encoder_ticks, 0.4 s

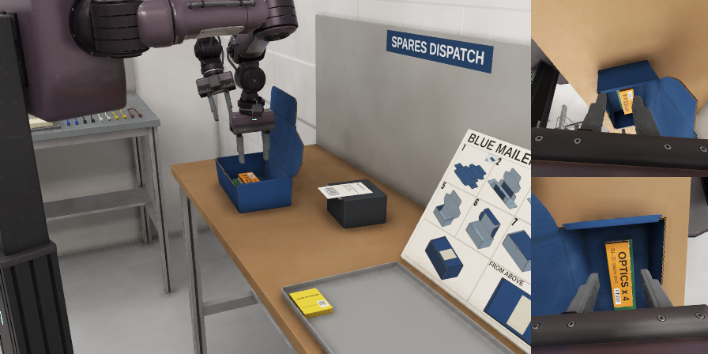R joints 91 17 -111 85 -70 3 92, 498 -58 974, 1 0 -100, -91 41 -1, 55. L joints 83 32 -91 53 -80 27 -19, 588 188 1030, -13 -46 -88, 78 -59 20, 34. Torso joints 856. Base. Camera -430 -1201 1447, 61 72 -34, 76 -65 -3
3089,2246,787,3014,1256,2076,3097,55,2998,2412,1013,2646,1137,2351,1837,34,856,0,0,2048

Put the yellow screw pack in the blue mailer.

3129,2510,753,3263,1259,2018,3067,55,2998,2412,1012,2645,1136,2352,1836,34,855,0,0,2048
